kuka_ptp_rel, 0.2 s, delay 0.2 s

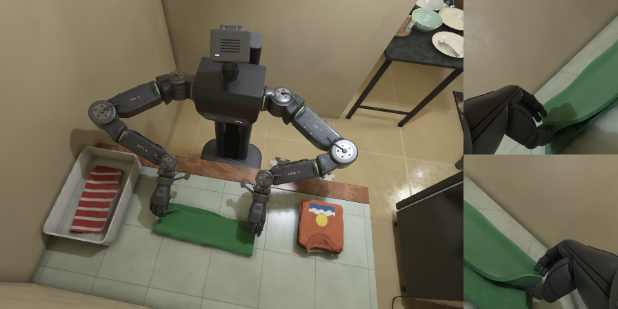R joints 98 51 -117 126 16 -70 102, 543 -168 902, 42 -1 -91, 91 -3 42, 20, tips 13 21 105, 18 54 106, 4 53 105, -10 54 102, -23 54 91. L joints 90 57 -108 128 14 -65 93, 537 176 901, 42 -2 -91, -91 4 -42, 20, tips 13 -21 104, 18 -54 105, 3 -54 105, -10 -53 103, -23 -76 91. Torso joints 646. Base. Camera 760 122 1909, -46 -7 -89, -18 98 2

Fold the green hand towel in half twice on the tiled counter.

R: PTP_REL {A1 0.24, A2 0.31, A3 -0.33, A4 0.51, A5 -0.16, A6 -0.13, A7 0.16}
R: GRIP(3.4)
R: SET_thumb({thumb_x 0.1, thumb_y 3.1, thumb_z 0.0})
R: SET_index({index_x 0.0, index_y -4.7, index_z 0.1})
R: SET_middle({middle_x 0.0, middle_y -3.1, middle_z 0.1})
R: SET_ring({ring_x 0.0, ring_y -3.4, ring_z 0.1})
R: SET_little({little_x -0.1, little_y -3.1, little_z 0.0})
L: PTP_REL {A1 0.96, A2 0.05, A3 -1.40, A4 0.47, A5 -0.36, A6 -0.06, A7 0.87}
L: GRIP(8.8)
L: SET_thumb({thumb_x 0.0, thumb_y -1.9, thumb_z 0.0})
L: SET_index({index_x 0.0, index_y 2.5, index_z 0.1})
L: SET_middle({middle_x 0.0, middle_y 3.1, middle_z 0.1})
L: SET_ring({ring_x 0.0, ring_y 3.7, ring_z 0.1})
